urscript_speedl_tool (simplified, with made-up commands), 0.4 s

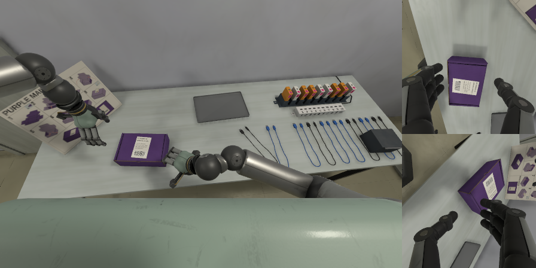R -107 624 223, -55 76 34, -65 -64 40, 43, tips 0 -31 145, 23 30 146, 0 30 147, -23 30 147. L -423 581 346, 0 100 0, 2 0 100, 99, tips 0 59 145, 23 -57 147, 0 -57 147, -23 -57 147. Base. Head 0 60. Camera 801, 0 87 50, 100 0 0

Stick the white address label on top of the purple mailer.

halt
